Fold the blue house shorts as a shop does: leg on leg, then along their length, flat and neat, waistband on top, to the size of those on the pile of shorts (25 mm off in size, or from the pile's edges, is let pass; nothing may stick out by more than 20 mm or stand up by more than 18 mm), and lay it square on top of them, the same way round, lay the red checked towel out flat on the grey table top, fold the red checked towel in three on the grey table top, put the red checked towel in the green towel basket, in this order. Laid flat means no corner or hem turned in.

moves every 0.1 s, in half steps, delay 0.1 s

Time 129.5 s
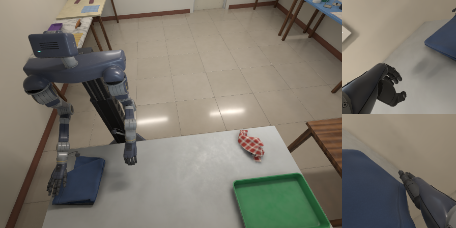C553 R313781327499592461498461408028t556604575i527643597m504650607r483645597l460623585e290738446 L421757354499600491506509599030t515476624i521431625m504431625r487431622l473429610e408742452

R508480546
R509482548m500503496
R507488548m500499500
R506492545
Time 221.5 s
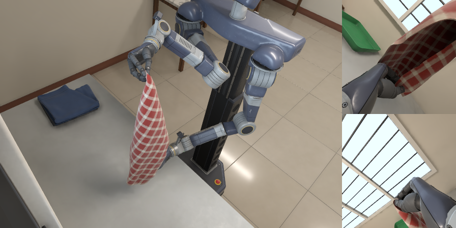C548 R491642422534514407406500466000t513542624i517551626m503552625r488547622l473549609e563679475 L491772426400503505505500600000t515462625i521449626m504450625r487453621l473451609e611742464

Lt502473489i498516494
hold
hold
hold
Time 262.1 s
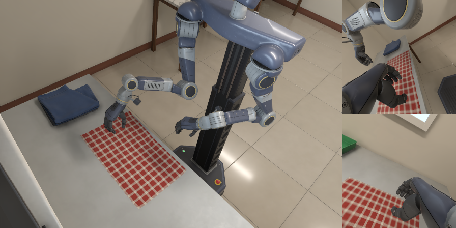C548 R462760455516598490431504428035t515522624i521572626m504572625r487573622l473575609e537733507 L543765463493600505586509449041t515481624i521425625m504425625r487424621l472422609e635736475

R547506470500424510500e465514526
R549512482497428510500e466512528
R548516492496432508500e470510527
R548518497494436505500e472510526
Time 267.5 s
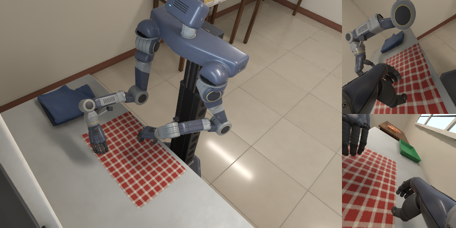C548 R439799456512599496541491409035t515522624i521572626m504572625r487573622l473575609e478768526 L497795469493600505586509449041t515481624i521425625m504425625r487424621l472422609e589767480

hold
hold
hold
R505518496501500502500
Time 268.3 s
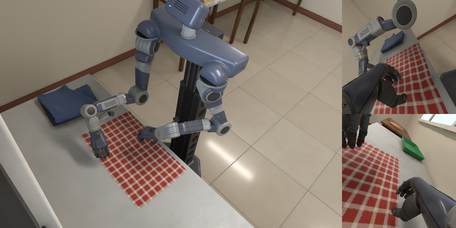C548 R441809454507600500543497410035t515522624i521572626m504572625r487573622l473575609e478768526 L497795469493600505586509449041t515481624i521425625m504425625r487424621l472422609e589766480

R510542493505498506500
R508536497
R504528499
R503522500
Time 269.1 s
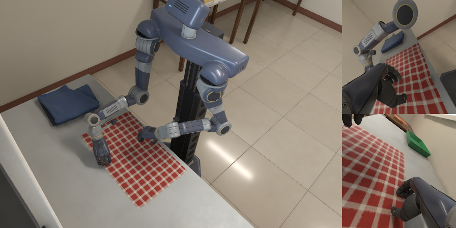C548 R442818452505600502544500410035t516521624i521572626m504571624r487573622l473575609e478768526 L497795469492600505586509449041t515481624i521425625m504425625r487424621l472422609e589766480

R488504491
R487504490
R487504490m500502502
R488504491
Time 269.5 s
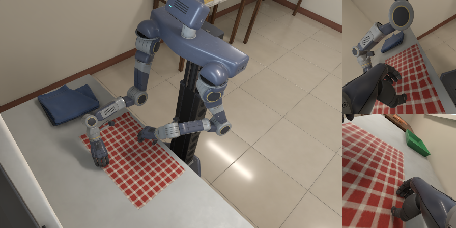C548 R439818449505600502544500410035t516521624i521572626m504571625r487573622l473575609e476767523 L497795469493600505586509449041t515481624i521425625m504425625r487424621l472422609e589766480

R488504491
R490506493m499503502
R492504496t499501501m499504502
R494498499
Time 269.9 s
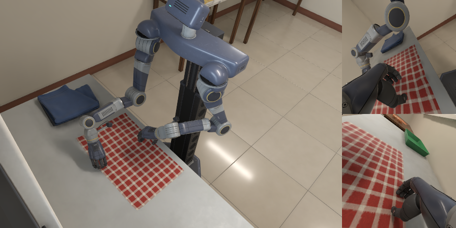C548 R437818447505600501544499410034t515521624i521572626m504570625r487573622l473575609e474766521 L497795469493600505586509449041t515481624i521425625m504425625r487424621l472422609e589766480

R497492502m499505502
R498482504
R498474504t500500499m500501500
R494468509m501498499
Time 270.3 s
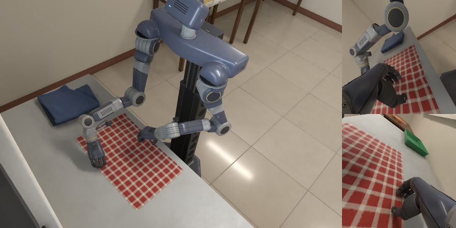C548 R436815447505600502544500410036t515522625i521572626m503575627r487573622l473575609e474766521 L497795469493600505586509449041t515481624i521425625m504425625r487424621l472422609e589766480

R486466518t500499499
R477466529m500498499
R471466534m500499499
R469470535
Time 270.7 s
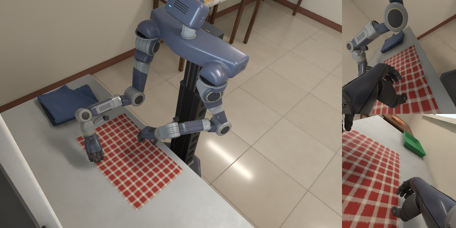C548 R431808453505600502544500410035t515521624i521572626m504572626r487573622l473575609e473766521 L497795469493600505586509449041t515481624i521425625m504425625r487424621l472422609e589766480

R472474533
R485484521
R496494508
hold
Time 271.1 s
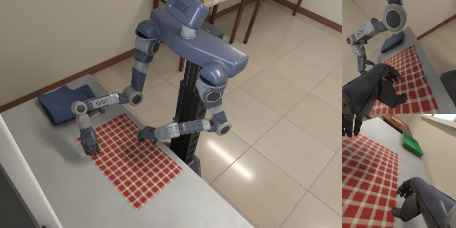C548 R427804457505600502544500410035t515521624i521572626m504572625r487573622l473575609e471765522 L497795469493600505586509449041t515481624i521425625m504425625r487424621l472422609e589766480

hold
hold
Le491502512
Le485502524
Le483502527
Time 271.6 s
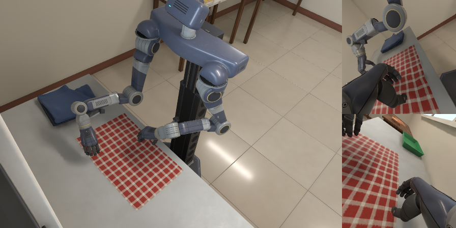C548 R427804457505600502544500410035t515521624i521572626m504572625r487573622l473575609e471765522 L497795469493600505586509449041t515481624i521425625m504425625r487424621l472422609e588766483

Le482502526
Le483502525
Le482502523
Le481500524
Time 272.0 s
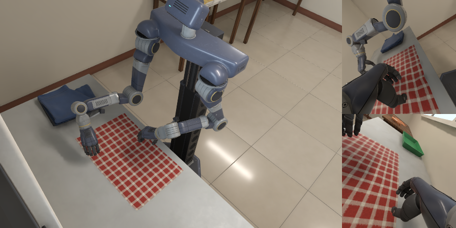C548 R427804457505600502544500410035t515521624i521572626m504572625r487573622l473575609e471765522 L497795469493600505586509449041t515481624i521425625m504425625r487424621l472422609e584767489

Le481500524
Le481498524
Le481498524
Le479498525
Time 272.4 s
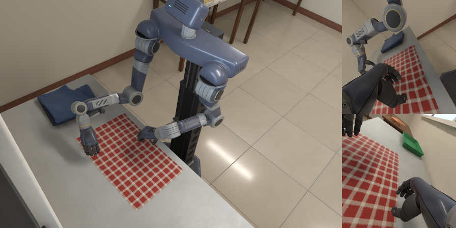C548 R427804457505600502544500410035t515521624i521572626m504572625r487573622l473575609e471765522 L497795469493600505586509449041t515481624i521425625m504425625r487424621l472422609e580766494

Le478498524
Le478498524
L502500499t500497500i500503500m500503500r500503500l500503500e477496522
R511496504 L505500484501500502500t500495499i500502500m500501500e482502506
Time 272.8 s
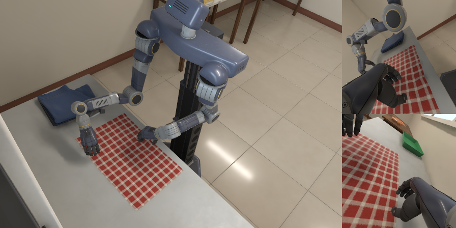C548 R427804457505600502544500410035t515521624i521572626m504572625r487573622l473575609e471765522 L497795469493600505586509449040t515481624i521425625m504425625r487424621l472423609e575765500

R520494510498498501500 L512500466t500498500i500502500m500502500r500502500e486508488
R530492513497498502500 L516500454501498504500t500494499i500503500m500502500r500501500
R534494512497498502500 L516500448502498506500t500501500i500501500r500501500
R540494513 L516500444t500495500i500503500
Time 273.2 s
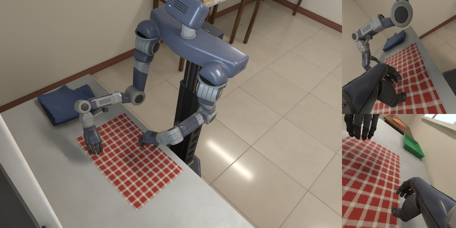C548 R433803459503600500545499411035t515521624i521572626m504572625r487573622l473575609e475768526 L500795459490599506586512450032t515476624i521429625m504428625r487427621l472425609e571767497

R544492512498498501500 L516502441502498503500t500503501i500499500
R547494513497498502500 L515502439504498505500
R552496514496498501500 L516502438502498506500t500503500
R558496512496496501500 L515502436501498504500
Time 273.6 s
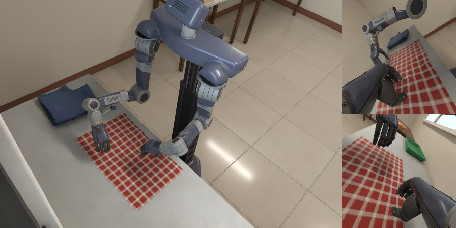C548 R443802462502600498546497411035t515521624i521572626m504572625r487573622l473575609e482770533 L503796445486599508586516452035t515478625i521428625m504428625r487428621l472425609e566770489

R566498511 L512504436502498503500
R577500510500496500500 L509504438504498505500
R588502507500494500500 L506504441502498506500
R596502506500494500500 L503504443502498506500
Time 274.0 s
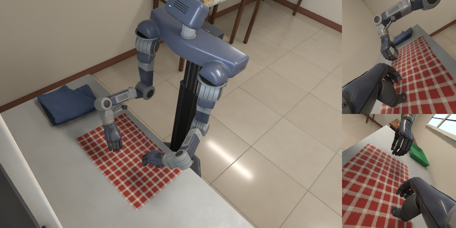C548 R460802464501600497549497413035t515521624i521572626m504572625r487573622l473575609e488772544 L504797431482598510586520453035t515478624i521428625m504428625r487428621l472425609e562772478

R605500504500494500500 L498506447502498506500
R609500499499494498500 L492506452501500502500
R606502496499494498500 L485506456
R602504489500494500500 L481508457499504496500
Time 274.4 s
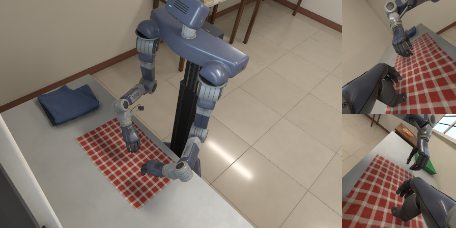C548 R484802463502600497553497415035t515521624i521572626m504572625r487573622l473575609e490772555 L502798420480597512586523454035t515478624i521428625m504428625r487428621l472425609e560772467

R594504483500494500500 L478512457498506494500
R585504477 L478514457497504492500e494492445
R576506471500496500500 L476514458497504492500
R573508464 L479516461498504494500
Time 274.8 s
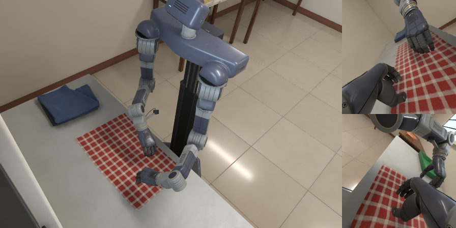C548 R503803458501600498556498417035t515521624i521572626m504572625r487573622l473575609e488772553 L497802410486598511585517450035t515478624i521428625m504428625r487428621l472425609e558770454

R572510459500498500500 L478518464498504494500
R570512460500498500500 L479518468497504492500
R567514460500498500500 L481518474497506492500
R560516463501498502500 L486518481498506494500
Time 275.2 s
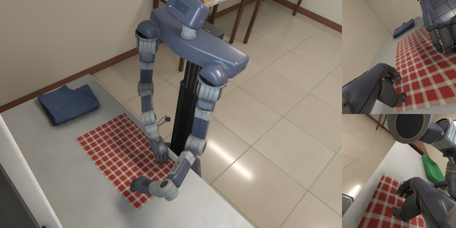C548 R518807448501600499558499418035t515521624i521572626m504572625r487573622l473575609e487772543 L493806402493599511584512447035t515478624i521428625m504428625r487428621l472425609e554767445

R552518469 L488518487496504495500
R539518476e513496470 L492518493496502495500
R530518483500498500500 L494516499496502495500
R520518493 L496516501496504495500
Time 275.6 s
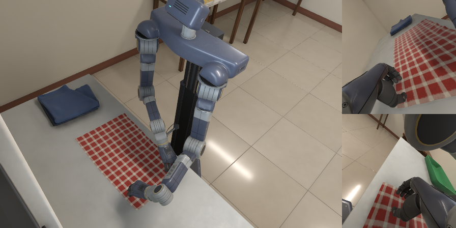C548 R528811442500600500559500419035t515521624i521572626m504572625r487573622l473575609e489771535 L491811400497600509583508444035t515478624i521428625m504428625r487428621l472425609e553765441

R510516497 L496518501496504495500
R507518500 L497520502496502495500
R504518499 L498518501
R504518502 L498516501498500497500
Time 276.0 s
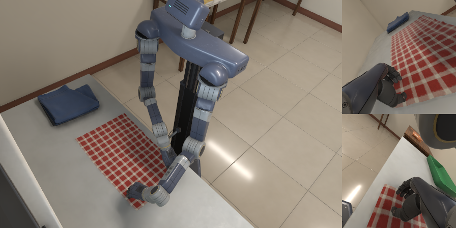C548 R530815441500600500559500419035t515521624i521572626m504572625r487573622l473575609e489771534 L491815399500600507582504442035t515478624i521428625m504428625r487428621l472425609e552765441

R504516502 L498516501495502496500
R502516503 L500516503
R501514502 L500512503498502497500
R504508499 L500506500
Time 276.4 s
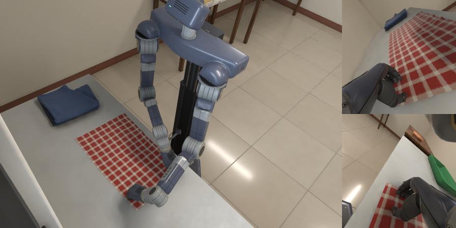C548 R530818441500600500559500419035t515521624i521571625m504572625r487573622l473575609e489771534 L490819399503600505581500441035t515478624i521428625m504428625r487428621l472425609e551765440

R508506497 L503504498
R511506492i500502500 L505502496m500499500
R514506489 L506502495
R514506489t501502501 L508502494
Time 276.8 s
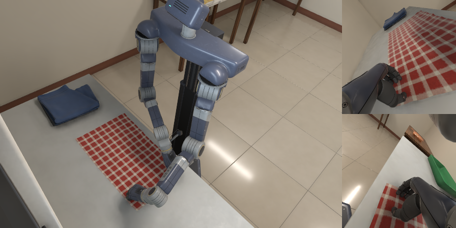C548 R533818439500600500559500419036t514520624i521571625m504571625r487573622l473575609e490770531 L491819398503600504581500441034t515477624i521428625m504428625r487428621l472425609e551764440

R514506492i501503501m500501501 L509502496
R512506493 L508502497t499502501m500500501
R511504494m500501501 L508500497
R506492495 L506488498
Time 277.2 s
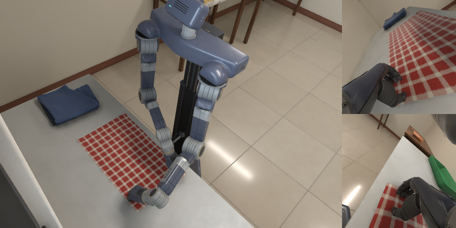C548 R535818437500600500559500419036t515521625i521572626m504572625r487573622l473575609e491770529 L492819397503600504581500441035t515478625i521428625m504428625r487428621l472425609e551764439

R502476496t502502499i500501500 L506472498
R499460496t500500499 L504460499
R497458500i499499499m500500499 L503460500t500499499
R498474501 L500474503
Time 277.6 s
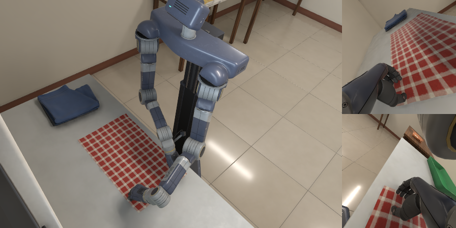C548 R535811435500600500559500419035t515522624i521573626m504572626r487573622l473575609e491769527 L493812396503600504581500441036t515479625i521428625m504428626r487428621l472425609e552764439

Ri500499500 L500490503
Lm500500499
hold
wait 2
R498498504
